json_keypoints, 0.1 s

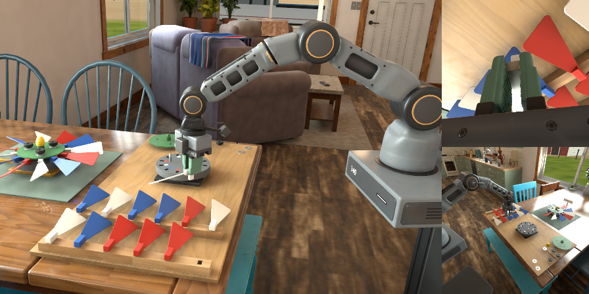R 631 -75 888, 0 0 -100, -59 81 0, 13. Base. Camera 691 998 1353, -12 -93 -35, -99 11 4
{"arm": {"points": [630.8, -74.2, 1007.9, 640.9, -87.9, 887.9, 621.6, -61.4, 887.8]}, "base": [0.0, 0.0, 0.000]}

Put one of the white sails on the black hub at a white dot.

{"arm": {"points": [631.7, -127.7, 1007.8, 641.1, -132.6, 887.8, 623.5, -123.1, 887.7]}}
